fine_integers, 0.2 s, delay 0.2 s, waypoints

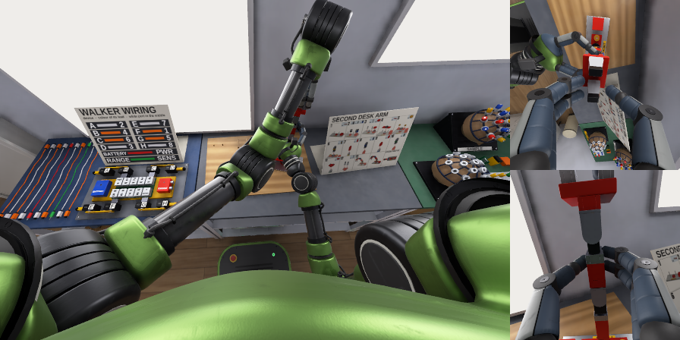R 565 -197 1022, 94 -30 14, -30 -95 0, 15, tips 0 -15 144, 12 17 146, -12 17 146. L 569 -214 1141, -2 -5 -100, 95 -30 0, 30, tips 0 24 146, 12 -23 147, -12 -23 146. Base. Camera 99 -7 1523, 49 -4 -87, -8 -100 0
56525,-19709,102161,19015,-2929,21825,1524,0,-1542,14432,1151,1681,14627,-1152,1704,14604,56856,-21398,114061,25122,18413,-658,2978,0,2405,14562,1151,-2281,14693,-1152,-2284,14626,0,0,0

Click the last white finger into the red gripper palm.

56494,-19681,102149,19029,-2905,21839,36,0,1372,12826,1151,-1056,13286,-1152,-923,13351,56813,-21466,112788,25176,18385,-604,3073,0,2397,14498,1151,-2292,14688,-1151,-2359,14620,1,-31,-6
